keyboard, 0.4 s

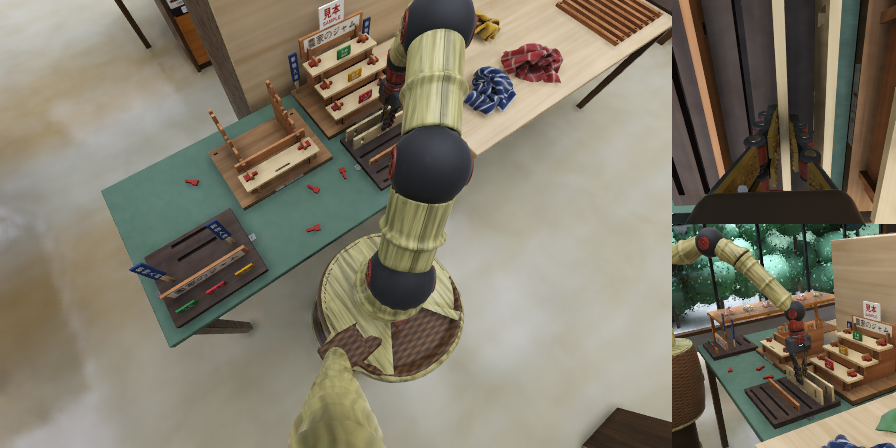R 190 863 747, -1 100 0, -57 -1 82, 9. Base. Camera 912, 0 93 36, 100 0 0

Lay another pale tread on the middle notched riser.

> a8 r55 e2 x9
